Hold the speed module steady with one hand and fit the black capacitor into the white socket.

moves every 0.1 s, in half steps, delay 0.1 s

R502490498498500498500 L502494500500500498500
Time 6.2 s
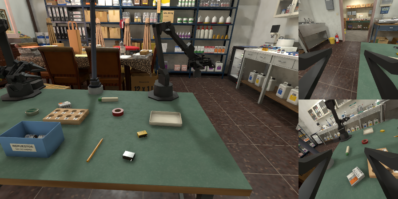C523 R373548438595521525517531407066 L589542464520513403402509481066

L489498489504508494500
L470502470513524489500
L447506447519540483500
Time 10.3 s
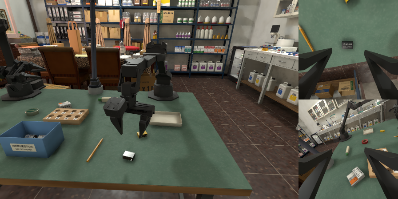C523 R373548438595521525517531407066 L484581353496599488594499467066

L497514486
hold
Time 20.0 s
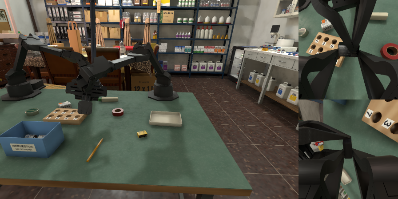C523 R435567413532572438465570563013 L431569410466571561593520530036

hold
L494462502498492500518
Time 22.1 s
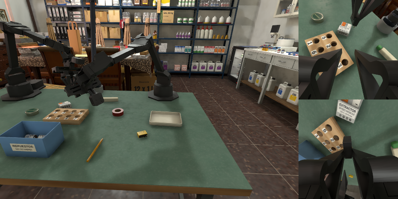C523 R398568443516592465556520580013 L414569424445566551557485581017

R431536558527558487500 L447484547512458495500
R454542542517540491500 L447486545510460495500
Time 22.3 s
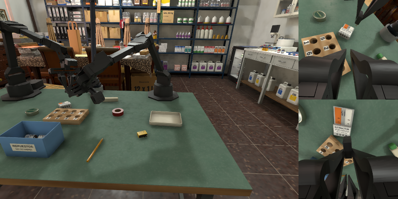C523 R391572449512595471572512569013 L411570428442566547546479586000

R473536527 L445488545510460493500
R489520515 L444490543512458495500
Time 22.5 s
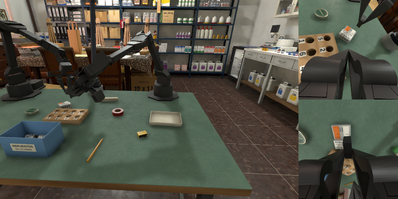C523 R387577452510596474579508560013 L407572431439566543535473590000

L444492539512458495500
L446494535510460495500
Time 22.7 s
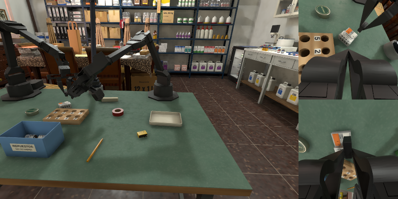C523 R386580453510596475580507559013 L403574435437567539522467592000

L448494529510462495500
L455494524508468498500
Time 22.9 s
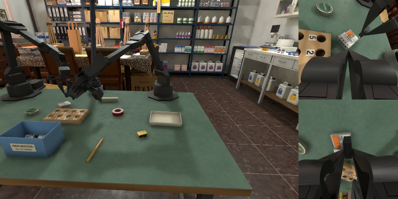C523 R386580454510596475580507559013 L399577438435568535511463592000

L459494518506476500500
L467498510
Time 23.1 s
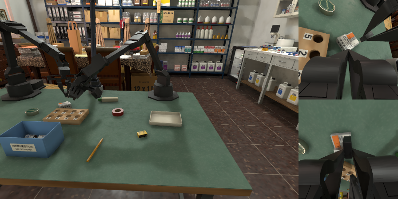C523 R386580454510596475580507559013 L395578440434568531502460592000

L474502507500492502500
L480502503
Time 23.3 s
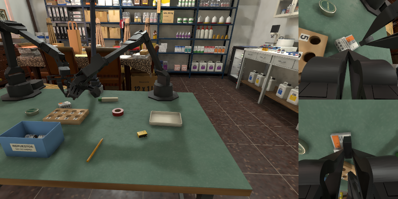C523 R386580454510596475580507559013 L393579441433568529498459591000

hold
hold
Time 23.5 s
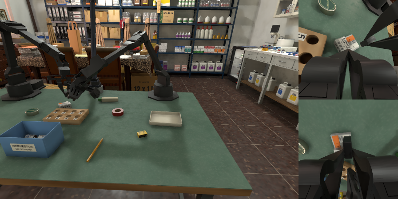C523 R386580454510596475580507559013 L392580442433569529497459591000

hold
hold
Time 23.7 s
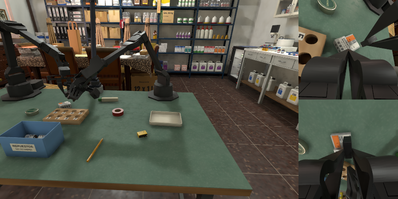C523 R386580454510596475580507559013 L392581442433569529497459591000

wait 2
R504492492 L484496497497500510500
R503498484 L478512499497500514500
R501506480 L476522501497502514500
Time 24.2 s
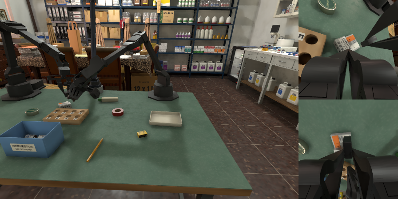C523 R386580453511596475580507559013 L392581442432568529498460591000

R501512478500500498500 L480526503
R501518484500500500500 L480518505
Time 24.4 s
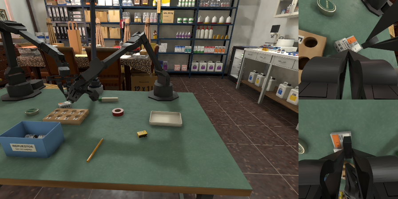C523 R386581452512596475580506559013 L390584441430566529500461592000

R503518490 L480510503
R502514494 L486508501500500502500
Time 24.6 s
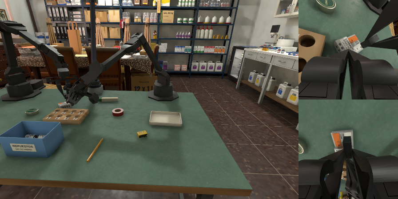C523 R386583451511596475580507559013 L390587442430566529500460591000

R502512496 L494510500500500500500
L502520502500500496500
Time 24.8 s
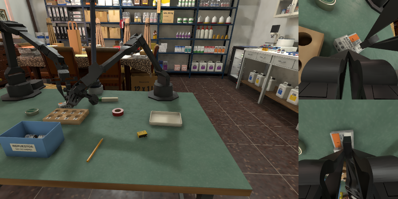C523 R386584451511596475580506560013 L389588442430565529500459591000

L508530504500502494500
L508532504
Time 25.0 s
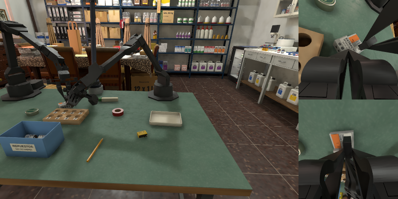C523 R386585451511596475580507560013 L389588442430565529500459591000

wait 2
L510532505
hold
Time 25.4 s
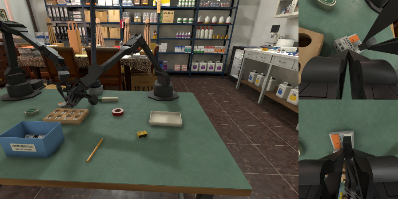C523 R386585451511596475580507560013 L388588442430565529500459591000

hold
R502494496500500494500
R504494494502500492500
R504492494503500490500
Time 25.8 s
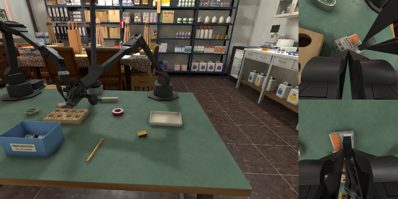C523 R386586450512596475580506560013 L388588442430565529500459591000

R504490494503500490500
R504490496503500490500
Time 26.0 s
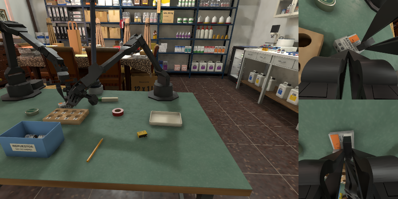C523 R386586450513596477580504560013 L388588442430565529500459591000

R506488496503500490500
R506488496
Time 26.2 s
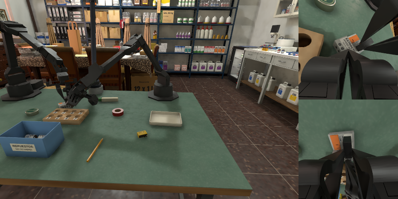C523 R386587450514596477580503560013 L388588442430565529500459591000

hold
R502488496
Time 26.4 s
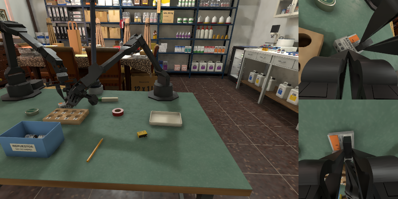C523 R386587450514597478580502560013 L388588442430565529500459591000

R502490498
R500490498498502496500
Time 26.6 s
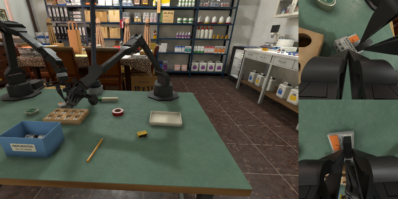C523 R386587450515596478580501560013 L388588442430565529500459591000

hold
hold
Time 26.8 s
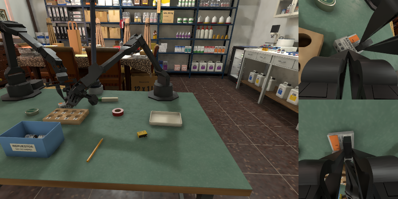C523 R386587450515596478580501560013 L388588442430565529500459591000

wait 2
R500498500500500500500
R498506504500500502500
R492514504502500504500
R486520503502500506500
R480528503504500508500
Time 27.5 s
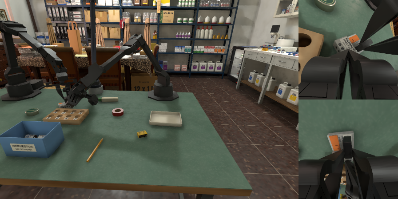C523 R386587450515596478580501560013 L388588442430565529500459591000

R474534501503502510500
R470538494505504512500
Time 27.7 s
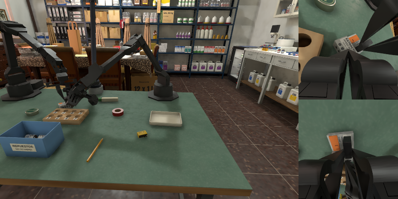C523 R386588450516596478580501560013 L388588442430565529500459591000

R466542492
R468544500505502514500
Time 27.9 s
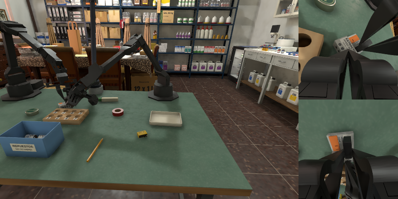C523 R386588450516596478580501560013 L388588442430565529500459591000

R472546506505500514500
R470548502
R468548496505502514500
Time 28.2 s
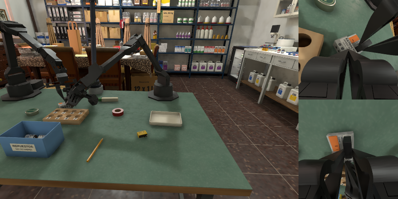C523 R386588450516596478580501560013 L388588442430565529500459591000

hold
hold
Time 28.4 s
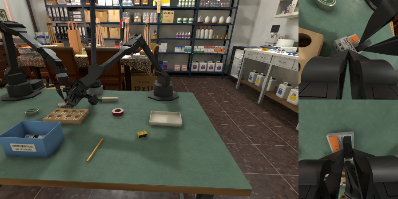C523 R386589450516596478579501561013 L388588442430565529500459591000

hold
hold
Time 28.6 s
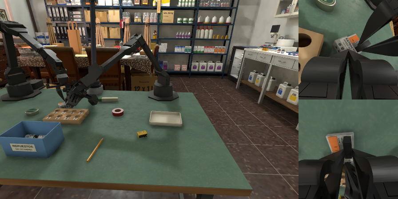C523 R386589450516596478579501561013 L388588442430565529500459591000

hold
R486516497502502504500
R502494498498500498500
R508486498498500496500
R512482499498500494500
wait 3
R512480499
R512478497
hold
R512476497498500494527
hold
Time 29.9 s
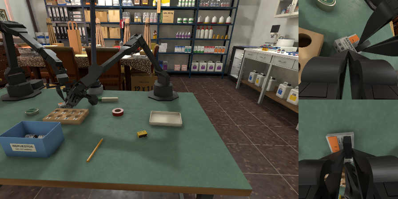C523 R386589450516596479579501561018 L388588442430565529500459591000

hold
hold
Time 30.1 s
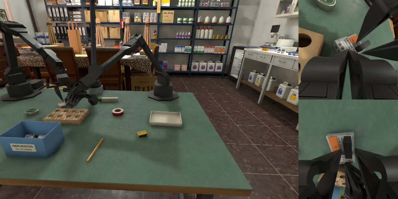C523 R386589450515596479579501561036 L388588442430565529500459591000

hold
hold
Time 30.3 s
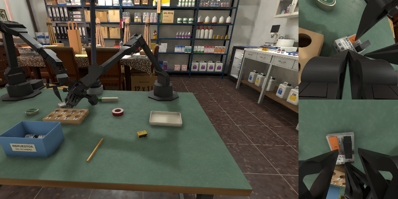C523 R386589450515596479579501561040 L388588442430565529500459591000

R512476497
R512466497
R510452499 L508524502
R506432500 L498484496498500500500
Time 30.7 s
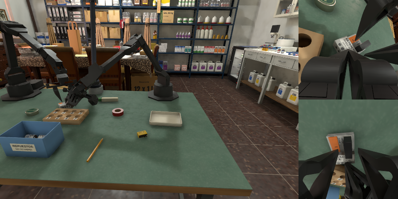C523 R385588450515597479579501561040 L388588442430565529500459591000

R500412504 L493442490496500508500
R488390507 L509424488495500510500
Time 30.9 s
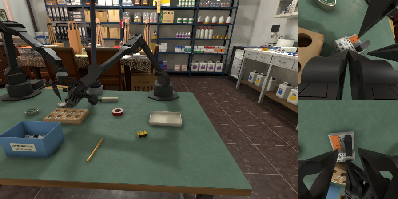C523 R385584450515597479579501561040 L388588442430565529500459591000

R477376511496500492523 L531410486
R471372510 L557390479
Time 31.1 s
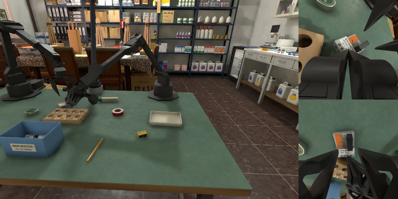C523 R382577451515597478579501561042 L390584442430565530501459591000

R470380508 L576382474
R473398509 L578378474496498506500
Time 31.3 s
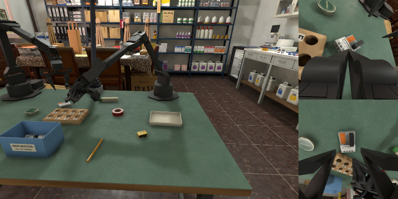C523 R379568452515596478579502561060 L396578440429564529501459591000

R478416507 L573382478496498504540
R488438503 L559396485496500504540
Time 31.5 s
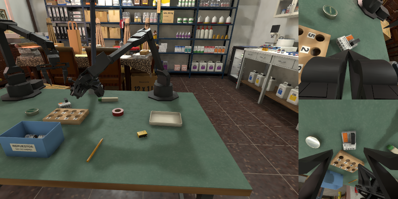C523 R377563453515596478579502561063 L402571438429564528500459591000

L547412491496502504540
L528434496496502504540
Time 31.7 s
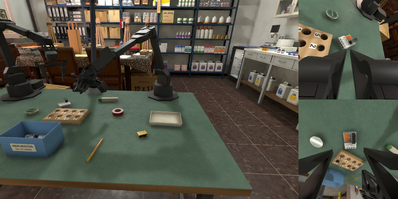C523 R376561453515596478579502561063 L406566437429564529500460591017

L516452499498500504540
L506462500498500506534
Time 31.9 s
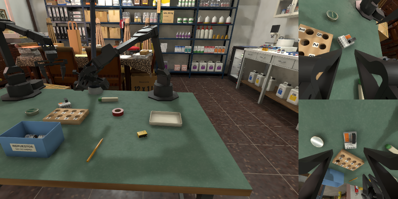C523 R376561453515596478579502561063 L407563437429565529500460591035

hold
hold
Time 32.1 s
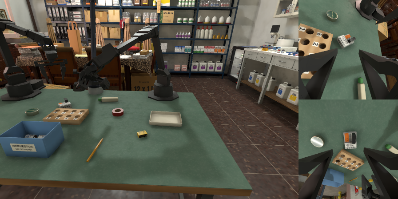C523 R376561453515596478579502561063 L408564437430565529500459591053

hold
hold
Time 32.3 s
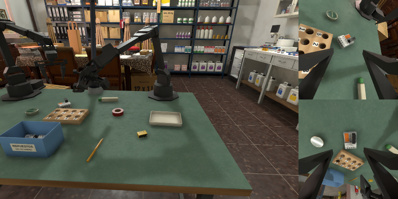C523 R376561453515596478579502561063 L408563437429565529501459591060

hold
hold
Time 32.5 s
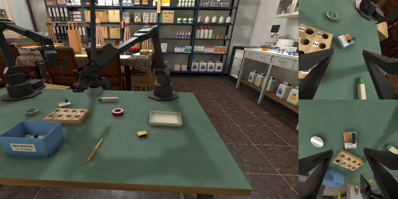C523 R376561453515596478579502561063 L408563437429565529501459591060

hold
hold
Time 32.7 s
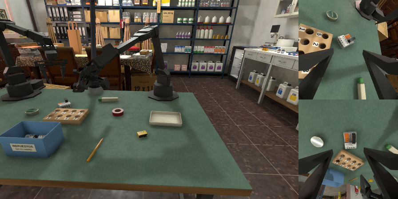C523 R376561453515596478579502561063 L408563437429565529501459591060

hold
hold
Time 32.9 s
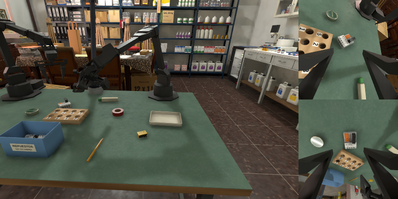C523 R376561453515596478579502561063 L408563437429565529501459591060

hold
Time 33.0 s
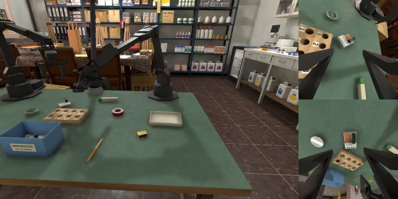C523 R376561453515596478579502561063 L408563437429565529501459591060

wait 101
L498470498
hold
hold
hold
hold
hold
hold
hold
hold
hold
hold
hold
hold
hold
hold
hold
hold
hold
hold
hold
hold
hold
hold
hold
hold
hold
hold
hold
hold
hold
hold
hold
hold
hold
hold
hold
hold
hold
hold
hold
hold
hold
done
